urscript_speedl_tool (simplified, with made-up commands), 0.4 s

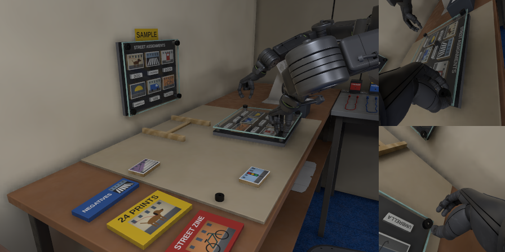R 261 293 1278, 0 100 0, -78 0 63, 26, tips 12 20 104, 20 58 105, 5 59 105, -8 34 55, -18 33 50. L 312 337 895, 0 100 -1, 20 -1 -98, 13, tips 14 -24 104, 20 -49 105, 5 -51 105, -8 -36 47, -18 -35 43. Base. Camera 394, -1 32 95, 100 2 0

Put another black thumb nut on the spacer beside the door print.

right: speedl(in_tool([0.000, 0.000, 0.000, 0.00, 0.00, 0.00]), a=5)
right: rq_move(173)
right: set_thumb([0.000, 0.000, 0.000])
right: set_index([0.000, 0.000, 0.000])
right: set_middle([0.000, 0.000, 0.000])
right: set_ring([0.000, 0.000, 0.000])
right: set_little([0.000, 0.000, 0.000])
left: speedl(in_tool([-0.005, -0.006, 0.011, 0.00, 0.00, 0.00]), a=5)
left: rq_move(254)
left: set_thumb([0.000, 0.000, 0.000])
left: set_index([0.000, 0.000, 0.000])
left: set_middle([0.000, 0.000, 0.000])
left: set_ring([0.000, 0.000, 0.000])
left: set_little([0.000, 0.000, 0.000])
set_base([0.000, 0.000, 0.000])
